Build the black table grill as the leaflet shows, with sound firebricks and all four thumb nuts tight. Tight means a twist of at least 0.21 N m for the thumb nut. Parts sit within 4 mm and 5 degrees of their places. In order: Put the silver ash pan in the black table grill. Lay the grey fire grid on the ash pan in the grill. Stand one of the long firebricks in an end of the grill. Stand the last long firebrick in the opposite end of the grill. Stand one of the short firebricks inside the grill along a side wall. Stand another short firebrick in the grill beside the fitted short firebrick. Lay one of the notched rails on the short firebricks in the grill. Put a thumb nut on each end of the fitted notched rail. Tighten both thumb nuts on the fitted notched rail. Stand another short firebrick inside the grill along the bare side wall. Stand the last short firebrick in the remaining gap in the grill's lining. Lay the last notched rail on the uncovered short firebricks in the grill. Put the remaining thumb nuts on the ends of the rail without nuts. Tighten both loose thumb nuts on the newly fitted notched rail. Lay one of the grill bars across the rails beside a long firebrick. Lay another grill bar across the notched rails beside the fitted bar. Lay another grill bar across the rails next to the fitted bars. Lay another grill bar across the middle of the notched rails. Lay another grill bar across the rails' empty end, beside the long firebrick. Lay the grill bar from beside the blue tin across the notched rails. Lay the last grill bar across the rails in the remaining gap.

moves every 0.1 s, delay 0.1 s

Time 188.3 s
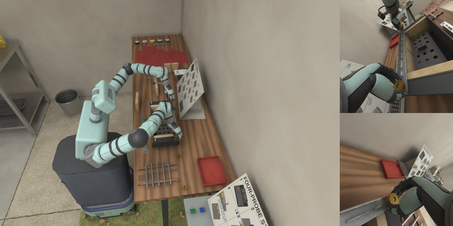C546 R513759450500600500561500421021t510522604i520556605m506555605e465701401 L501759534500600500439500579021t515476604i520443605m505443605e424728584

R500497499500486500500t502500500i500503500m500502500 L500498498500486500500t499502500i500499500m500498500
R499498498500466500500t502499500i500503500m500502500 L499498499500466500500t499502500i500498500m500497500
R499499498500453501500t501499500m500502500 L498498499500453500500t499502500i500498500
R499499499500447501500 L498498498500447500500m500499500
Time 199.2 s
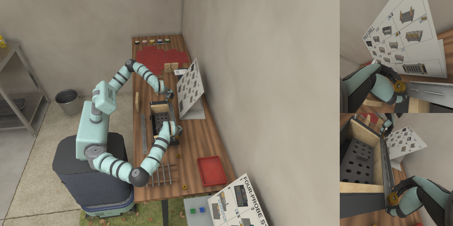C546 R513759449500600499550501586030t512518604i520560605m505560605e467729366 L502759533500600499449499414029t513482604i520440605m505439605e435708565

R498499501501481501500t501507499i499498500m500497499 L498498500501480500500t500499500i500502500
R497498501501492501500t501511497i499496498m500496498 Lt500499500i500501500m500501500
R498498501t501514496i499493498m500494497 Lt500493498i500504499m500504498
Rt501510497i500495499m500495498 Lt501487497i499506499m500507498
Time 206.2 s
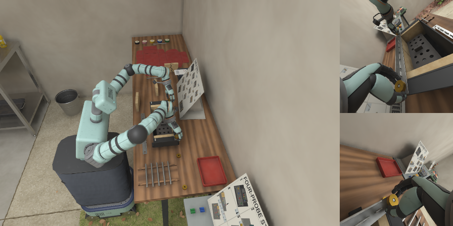C546 R513759450500600500561500421030t512518604i520560605m506560606e463698405 L502759534500600500439500579028t512481604i520440605m505440605e425729584

R499500498500452501500 L498499498500451500500
R499499498501447501500 L499499498500447500500
R499499498501445500500 L499498499500446500500
R499499499501445500500 L500498499501445500500
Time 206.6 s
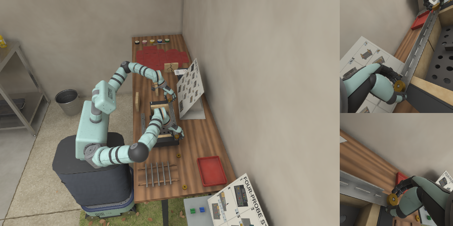C546 R513759450499600500596501471030t512518604i520560605m506561606e466707385 L502759534499600500404499529029t512482605i520440605m505439605e420724584

R499499499501446500500 L500498499501445499500e523478477
R500499499501446500500 L499498499501446499500
R500499499501445500500 L499497499501446500500
R500499499501445501500 L499498500501445501500
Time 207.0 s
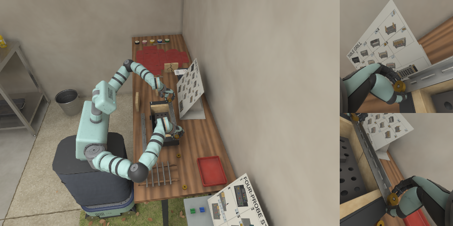C546 R513759449500600499580501560030t512518604i520560605m506561606e466722368 L502759533500600498420499440029t512482605i520440605m505439605e428715576

R500499499501448501500t500503500i500498500m500497500 L499498500502448501500t500496500i500503500m501503500
R499498500501460500500t500505500i500495500m500495500 L499497500502460500500i500501500m501501500
R498498501501477500500i499500500 L498497500501477500500t501492498i500503499m500504499
R498498501501499501500t500501500i499499500m500499499 L497498500501499501500t500498500i500503500m500504500
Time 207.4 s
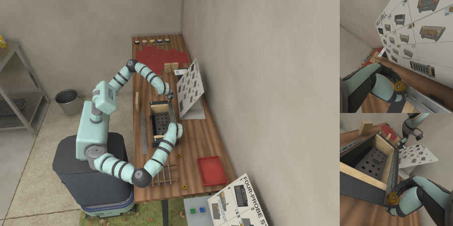C546 R514759449501600500525500597025t513521604i521559606m506558606e469732368 L502759533501600499475500403025t512479605i520442605m506441605e437704559

R498498500500519501500t501505499i499497499m500498498 L498498500501518501500t501494498m500503499
R498498500500535500500t501510497i499494498m500495497 L498498500500535500500t501489497i500505499m500505498
R498498501500547500500t501513496i499493498 L498499500499547500500t501483495i499507498m500507497
R498498501500552500500i499493498m499494498 L498499501500552500500t500485496
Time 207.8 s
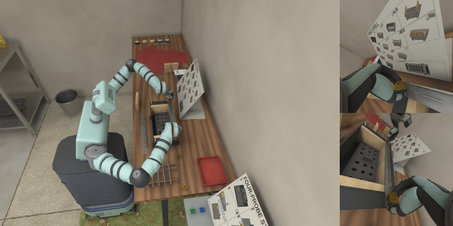C546 R513759449499600500557501582021t513523604i520558605m506557604e467729366 L502759533500600500443500418020t514476604i520444605m505443605e435706564

R499498501500552499500t502513496i499492498m499493498 L499499501500553500500t499486496i499507498
R499498501500552499500i499492499 L499499501499553500500
R500498500500553499500 L499498501499552500500
R500497500499553499500 L499498501499553499500
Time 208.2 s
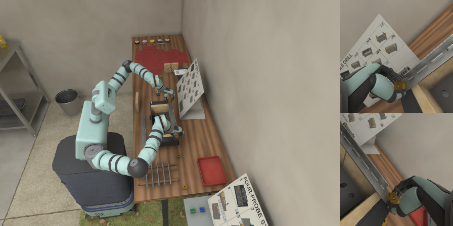C546 R513760449499600501599501517020t512523604i520557605m505555604e466718372 L501759533499600500401499483019t514475604i520444605m506443605e425719580

R500497500499553500500 L500499501499553499500
R500498500499553500500 L500498501499552500500
R500498499499551499500t502512497i500496499m500497499 L500498500499551500500t499489497i499505499m500505499
R501497499499543499500t501504499i500499500m500499500 L501498500499543499500t500496499i500502499m500502499
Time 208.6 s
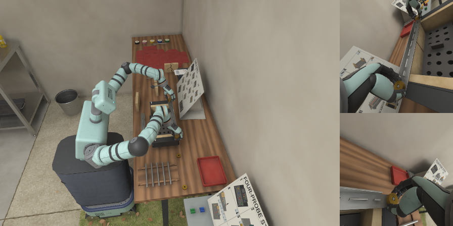C546 R513760449499600501581501441020t511522604i520556605m505554604e466704391 L501759534499600501419499559019t514475604i520444605m506443605e421726585

R501497499499531499500t501500500i500501500m500501500 L501498499499531499500t500501500i500499500m500499500e516507494
R500497499499508500500t501499500i500502500m500501500 L500498498500508500500t499501500i500499500m500499500
R500498498499484500500t502499500i500503500m500502500 L500498498500484501500t498502500i500498500m500498500
R499499498500464500500i500503500m500502500 L499498498500464500500t498502500i500498500m500497500
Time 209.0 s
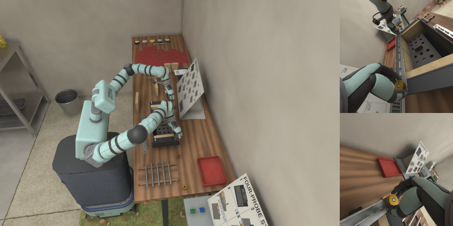C546 R513759450500600500561500421024t511520604i520557605m505556604e463698405 L502759534500600500439500579023t515477604i520442605m506442605e425729584

R498499498500451500500 L498498498500452500500
R498499498501447500500 L498498498500447500500m500499500
R499499499501446501500i500501500m500502500 L499498498500446500500t500502500m500501500
R500499499500445500500t500499500m500502500 L500498499500445500500
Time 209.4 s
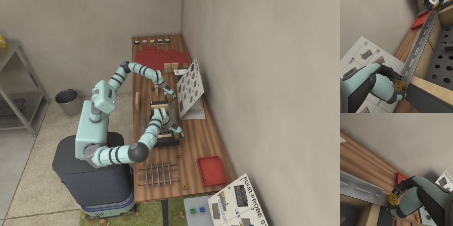C546 R513759450500600500598500481027t512519604i520559605m505558605e466707385 L501759534499600500402499519027t513479604i520441605m506439605e420724584

R500499499500445500500i500501500 L500498499501445500500
R499499499501445501500m500502500 L499498499501445500500t499502500i500499500m500499500e528475469
R499498499501445500500 L499498499501445500500
R500498498501445500500 L499498500502446500500
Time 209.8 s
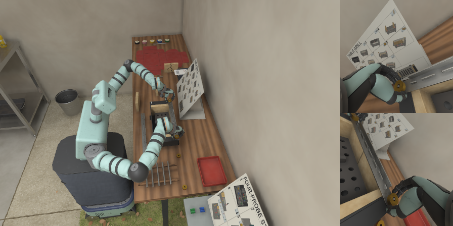C546 R513759449499600499580501560029t512518604i520560605m505560605e466721369 L502759533500600498420499439028t513481604i520440605m506440605e428715576

R499498499501447501500t501502500i500498500m501498500 L499497500502448501500t500497500i500502500m500502500
R499499501502460501500t501504500i500496500m501496500 L499497500502460501500t500495500i500504500m500504500
R499499501502475500500i501500500m500496501 L498498500501475500500
R498498501501488500500t500500501i500499500m500501501 L498498500501488500500t500499500i500499500m500499500
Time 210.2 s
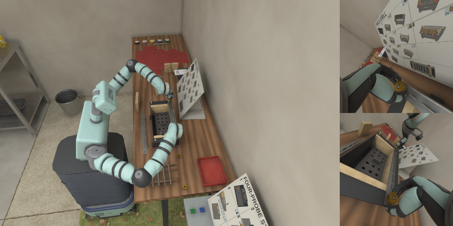C546 R514759449500600500525500597026t513520604i520560605m506558605e469732368 L502759533500600500475500403025t513479604i520442605m506442605e438704559

R498498500500496500500t500503500i500498500m500500499 Lt500495499i499501500m500501500
R498498500t501508498i499495499m500497498 L498498500t501490497i499503499m499503499
Rt501514496i499492498m500494497 Lt501488497i499505499m499505499
Lt501487497
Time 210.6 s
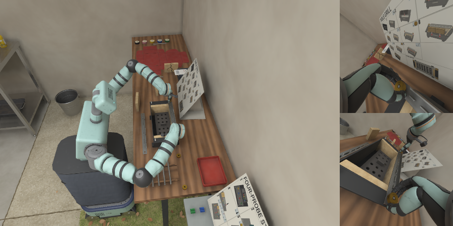C546 R513759449500600500518500598022t513524604i520559605m505558604e470733369 L502759533500600500482500402022t513477604i520443605m505443605e439702556

Rt500508498m500495499 Lt501487496i500505499m500504498
R499498501i499494499
R499497502 Lt501485496i499507499m500507498
hold
Li499507498
Rt500511497m500495499 Lm500506498
Rt501513496i499494498 Lt500487496i499506498m500505498
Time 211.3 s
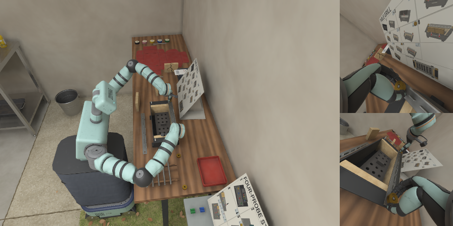C546 R513759449500600500518500598021t513523604i520557605m506557605e470733369 L502759533500600501482501402020t513477604i520444605m505444605e439702556

R498498501500506500500t501514496i499493498m499494498 L498498500499506500500t500489497i499504499m500504499
R498498501500516500500t501515495i499492498m499493497 L498499500499516500500
R498498501499529500500t500510497i500495499m500495498 L498499501500529500500
R499498501499542500500 L499499501500542500500t500488497i500506499m500505498
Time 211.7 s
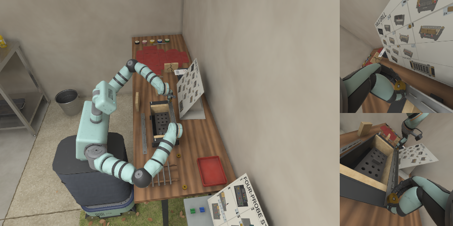C546 R513759449500600500535500594020t513523604i520557605m505556605e469732368 L502759533500600500465500406020t513476604i519444605m505443605e438703559

R499497501500550499500t501511497 L499499501499549500500
R499497500500552499500t502514497i499494499m500494499 L499499501499552500500t499488497
R499498500501552500500t502515496m499494498 L499499501500553500500t499489497
R499498501500553500500t503516496i499493499m499493498 L499499501500553500500t499490497i499505499m500504499
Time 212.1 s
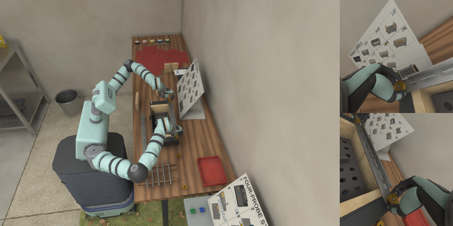C546 R513759450499600500589501545021t512523604i521556605m506557605e466722368 L502759533499600500411499455020t514476604i520444605m505444605e429715575

R500498500499553499500t503514496i499494498 L499499500499553500500t498491497
R500498500499552499500t504512497i499495499m500494498 L499499500498553500500t496491497i499504498m501503499
R500497499500553500500t506510498i498497499m500496499 L500499500499552500500t494492498m501503499
R499497500499553500500t508507499i499498500m500499500 L500498499499552499500t496491498i499507498m501504499
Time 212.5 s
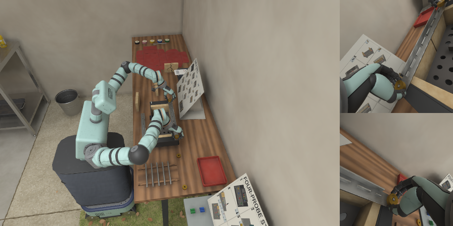C546 R513759450499600501595501468019t507524604i521555605m505555605e466709383 L501759534499600501406499533020t515476604i520443605m505443605e421724584

R499497500499548500500t505503500i500499500 L500498500499548499500t498495499i500502500m500503499
R500498502499538500500t501500500i500499500m499500500 L501499501499539500500t499500500i500498501m499501500
R501498502499520500500t501499500i501500500m500502500 Lt498501500i500497501m499499500
R501498501499497500500t502498500i500502500m500503500 L500499500500495500500t496502500i500496501m499499500e498497500
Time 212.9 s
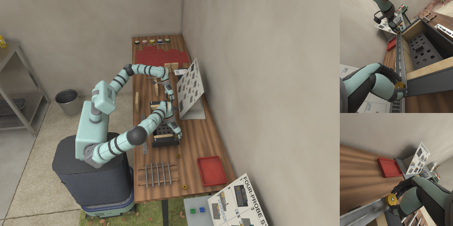C546 R513759450500600500557500418020t505522604i521556605m505554605e463699404 L501759533500600500443500582021t519477604i520444605m505443605e425730584

R499499500500481500500t502499500i500503500m500503500 L499499499500476500500t497502499i500496500m500498499e490491503
R498499498500476500500t501498500i500503500m500503500 L498498498500463500500m500498500
R498498498500475500500t501498500i500503500 L498498498500457500500
R498499499500475501500t500498500 L499498498500456500500
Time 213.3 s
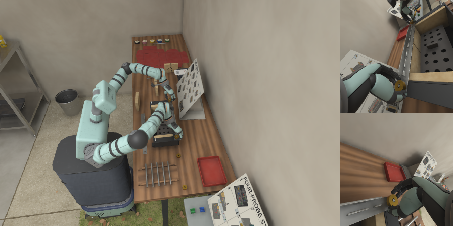C546 R513759450500600499577499436026t508520604i521558605m505558605e464700399 L502759534500600500415500553027t515480604i520439605m504441605e421727585

R499499499500475501500 L499498499500456500500t499501500
R499499499501475500500t502499500 L500498499500456500500t498502501m501499500
R499499499501476500500t504500500m501501500 L499498499501456500500
R499499498500476500500 L499498499501455500500i500501500e522481478
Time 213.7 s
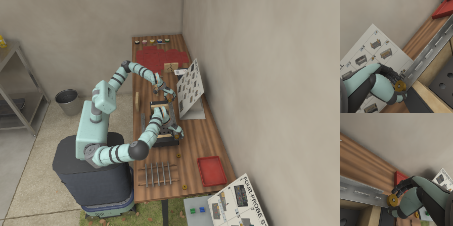C546 R513759450500600500595500470029t508518604i521560605m505559605e466706387 L502759534500600499401500488029t514481604i520439605m505440605e422721583

R499499498500475500500t503500500i499501500 L499498499501455500500
R499499499501475500500 L499498499501455500500
R499498499501477500500 L499498499502462501500
R499498499500480501500 L499498499502472501500
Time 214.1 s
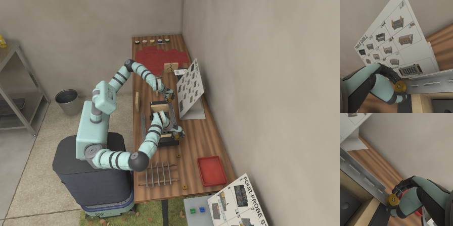C546 R513759450500600500600500507030t512518604i520561605m506560605e466713377 L502759534501600499430500429030t513482605i520440605m505440605e431713573

R498499500500485501500 L498498499501483500500
Rt501500501 L498498500501493500500
hold
hold
